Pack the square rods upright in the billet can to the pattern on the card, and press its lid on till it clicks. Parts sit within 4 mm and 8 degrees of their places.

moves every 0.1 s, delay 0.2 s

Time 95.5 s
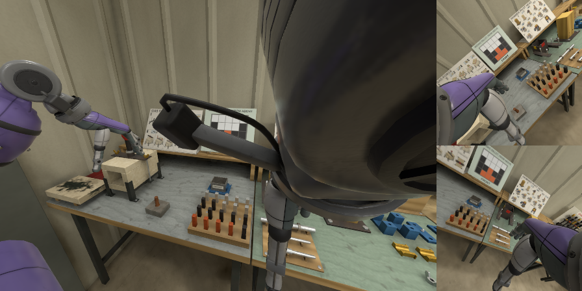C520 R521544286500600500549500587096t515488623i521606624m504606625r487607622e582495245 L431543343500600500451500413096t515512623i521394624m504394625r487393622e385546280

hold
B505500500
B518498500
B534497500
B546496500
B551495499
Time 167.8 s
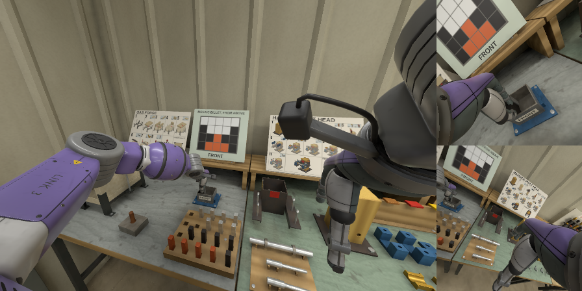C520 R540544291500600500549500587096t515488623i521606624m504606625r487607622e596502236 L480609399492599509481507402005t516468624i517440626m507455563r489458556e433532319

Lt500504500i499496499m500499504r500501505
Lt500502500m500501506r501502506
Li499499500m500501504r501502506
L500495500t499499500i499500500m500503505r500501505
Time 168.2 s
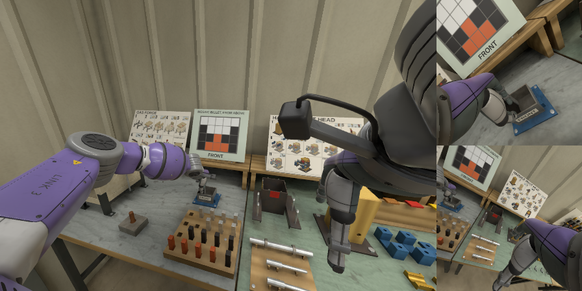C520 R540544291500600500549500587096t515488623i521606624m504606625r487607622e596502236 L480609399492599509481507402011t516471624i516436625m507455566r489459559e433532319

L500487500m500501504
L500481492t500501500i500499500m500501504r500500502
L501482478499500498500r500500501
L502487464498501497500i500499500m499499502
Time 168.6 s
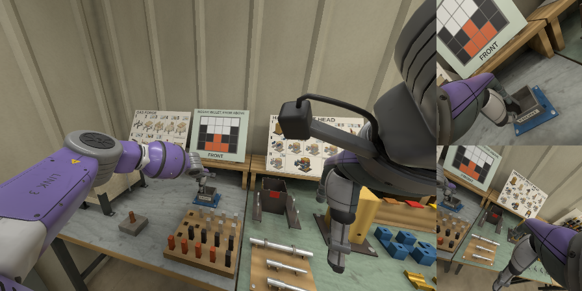C520 R540544291500600500549500587096t515488623i521606624m504606625r487607622e596502235 L480606399492599509481507402010t515471624i515435625m507457572r490460565e432530318

L502495457498501497500t500501500
L502500453498501497500
L502503453498501497500
L502506461498501497500
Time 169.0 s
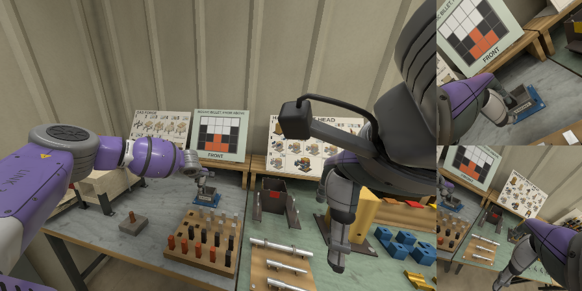C520 R540544291500600500549500587096t515488623i521606624m504606625r487607622e596502236 L481602384496600507480506402012t515472624i515434625m506457574r490460566e420527314

L501512474498501497500
L500516487498501498500
L500518496
L500516499t500496500i500505500
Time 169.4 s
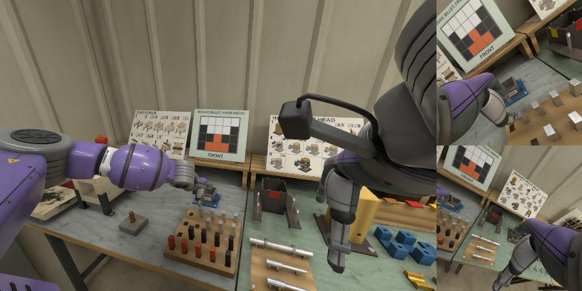C520 R540544291500600500549500587096t515488623i521606624m504606625r487607622e596502236 L482605370500600505479505402013t515473624i515434625m506456574r490460566e414529311

L500509500
L500504500t500496500i500505500
Lt499497500i500505500
Lt500497500i501505500
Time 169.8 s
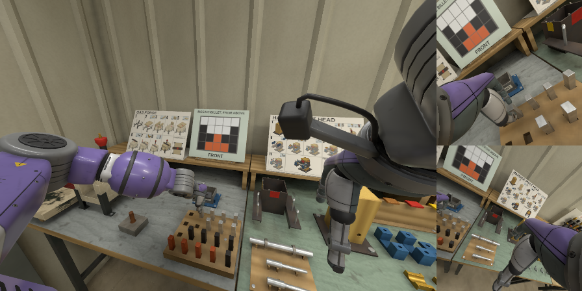C520 R540544291500600500549500587096t515488623i521606624m504606625r487607622e596502235 L482610369500600504479504402008t515469624i516438625m506456574r490460566e415530311

Lt500497500i501505500
Lt501496499i501506498
Lt501485495i502515494m500500497r500499498
Lt503475490i504524488r500500497
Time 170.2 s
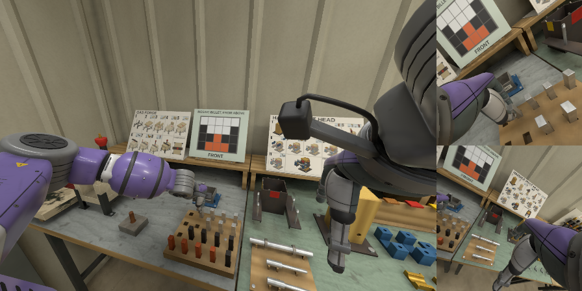C520 R540544291500600500549500587096t515488623i521606624m504606625r487607622e596502236 L482610369500600504479504402004t515468624i516441626m506456574r490460566e415530312

L500495500t503473489i505525488m500500497
L500485500t503473489i505526488m500500497r500500497e495499497
L500473500m500500497r500500497
L500464500m500500497
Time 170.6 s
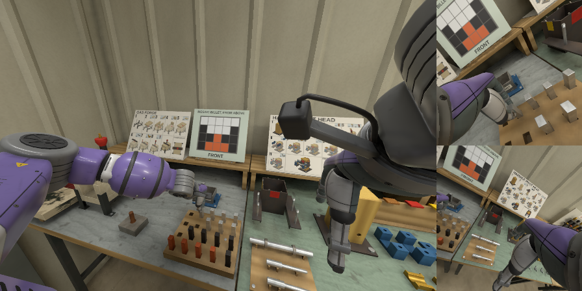C520 R540544291500600500549500587096t515488623i521606624m504606625r487607622e596502235 L482609369500600504479504402002t515467624i516443625m506456571r490460563e415530311

L501460508m500500497r500499497
L502461522
L503470537501499501500m500500497r500499497
L504486549501499502500
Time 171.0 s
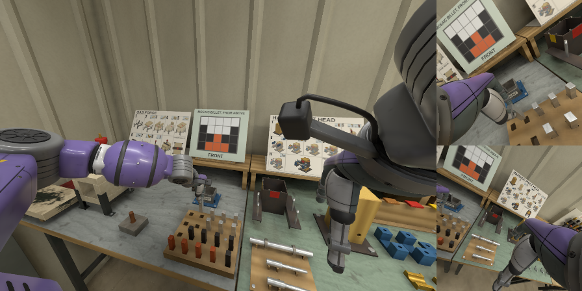C520 R540544291500600500549500587096t515488623i521606624m504606625r487607622e596502236 L482594371501600505479505402002t515466624i516443625m506456568r490459559e414525310

L505496557501499502500m500500497r500499498
L505500560501500502500
L505501553502500502500m500499498r500499499
L503503539
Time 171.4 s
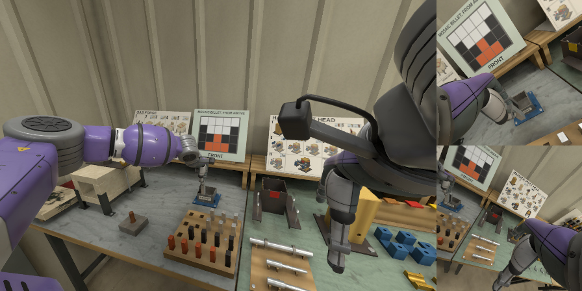C520 R540544291500600500549500587096t515488623i521606624m504606625r487607622e596502236 L483589392498600505480504402002t515466624i516443625m506456565r490458556e428523316

L502503525502499501500
hold
hold
L499500500501500500500
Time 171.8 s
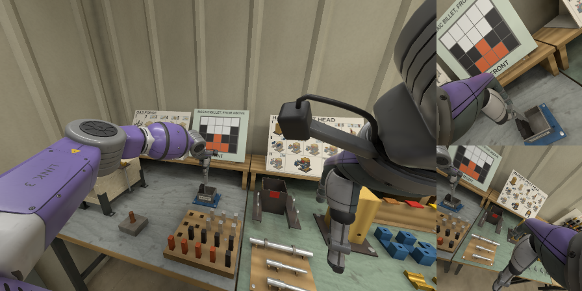C520 R540544291500600500549500587096t515488623i521606624m504606625r487607622e596502235 L485590406496600506480505402003t515466624i516443625m506455563r490457556e439526320

hold
hold
Lt504473488r500499500
L500502500
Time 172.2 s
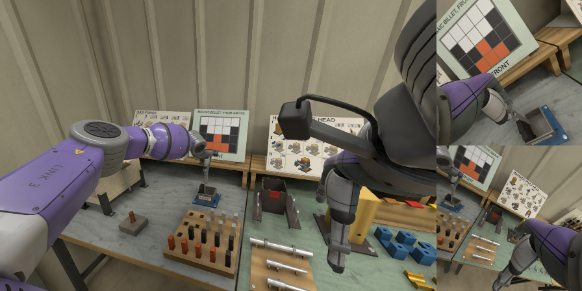C520 R540544291500600500549500587096t515488623i521606624m504606625r487607622e596502235 L485590407496600507480506402003t515466624i516443625m506455563r490457556e438526320

L500514501500498500500
L500528502500497500500
L498535502
L497533501
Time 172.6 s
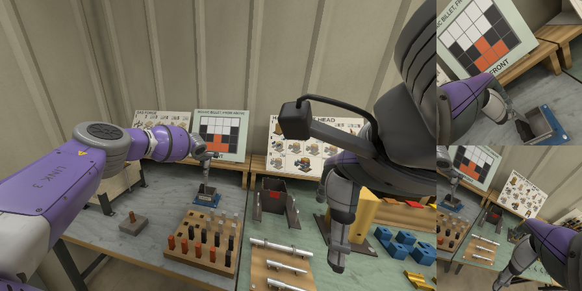C520 R540544291500600500549500587096t515488623i521606624m504606625r487607622e596502236 L484596407496600507482506402003t515466624i516442625m506455563r490456556e440529320

L496528501501499500500
L496521502
L499512505501500500500
L501506507t503480492i504520491
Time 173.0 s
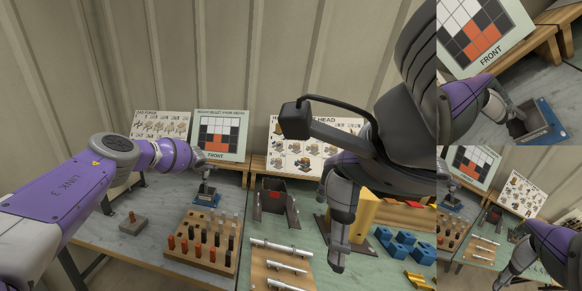C520 R540544291500600500549500587096t515488623i521606624m504606625r487607622e596502235 L483607408496600508484507402003t515466624i516442625m506455563r490456556e442534321

L502502506501500499500t501493498i501507498
L500502502t500501500i499500500
Lt500501500i496498500
Lt500501500i499498500
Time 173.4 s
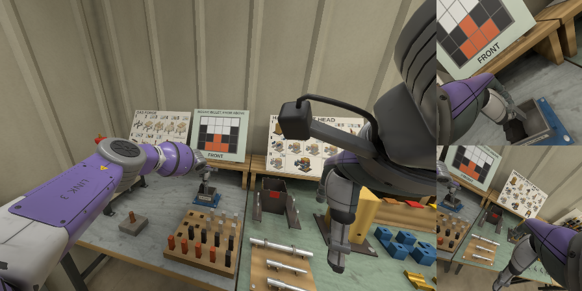C520 R540544291500600500549500587096t515488623i521606624m504606625r487607622e596502236 L483609410497600509483508402004t515467624i517441626m506455563r490456556e444537322

Lt500502500i499498500
Lt501505500i499494499m500500502r500501501
Lt501506500i499494499m500499504r500501505
Lt500503500m500501505r500501505
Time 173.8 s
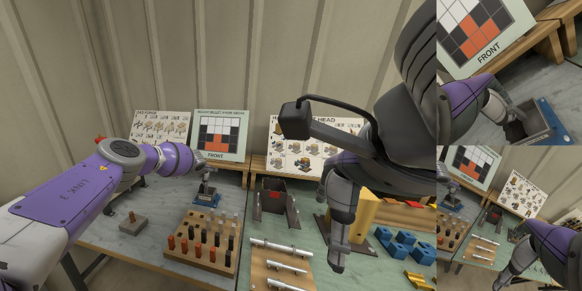C520 R540544291500600500549500587096t515488623i521606624m504606625r487607622e596502236 L483609410497600509484508402009t515470624i516438626m506455563r490457556e444537322

L500498500i500498500m500502507r500501505
L500490500r500501505
L501482497m500501504r500501504
L504481483499501500500m500500502r500501503e481484495
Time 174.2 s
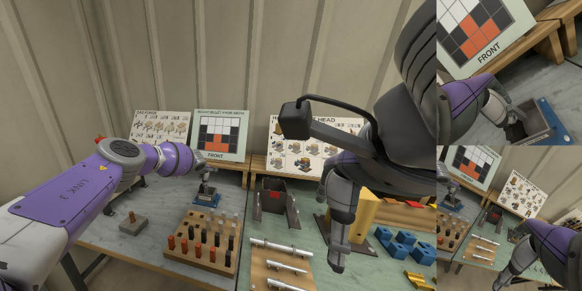C520 R540544291500600500549500587096t515488623i521606624m504606625r487607622e596502235 L483608410497600509484508402013t515473624i515433625m506457571r490458562e443536321

L508485467499502499500m500500502r500501502e471482493
L511492455499502499500m500500502
L513496449499502499500
L513501447498502499500
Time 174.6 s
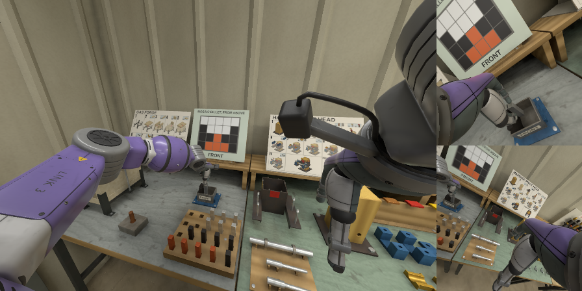C520 R540543291500600500549500587096t515488623i521606624m504606625r487607622e596502235 L486602398498600508482508402013t515473624i515433625m506457573r490460566e434529319

L513501448498502499500
L512502449497502499500
L512503451
L508509465498501499500
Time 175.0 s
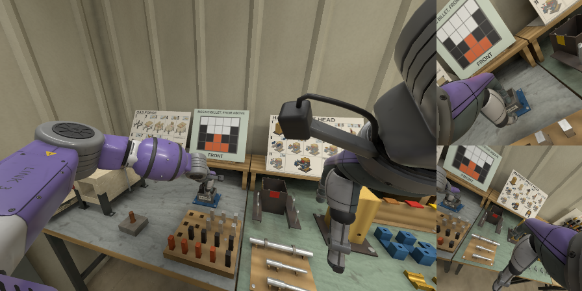C520 R540544291500600500549500587096t515488623i521606624m504606625r487607622e596502235 L492602376500600506479506402013t515473624i515433625m506457574r490460566e425526316

L506515479498502499500
L502519490
L501517497t500498500i500502500
L500512499t500496500i500504500
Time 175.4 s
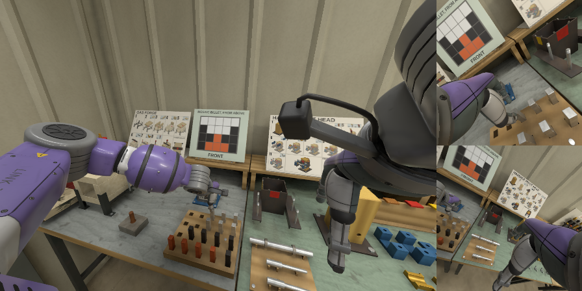C520 R540544291500600500549500587096t515488623i521606624m504606625r487607622e596502235 L494607366501600505477505403013t515473624i515433625m506457574r490460566e424527315

L500506500
Lt500497500i500504500
Lt500497500i500504500
Li500504500
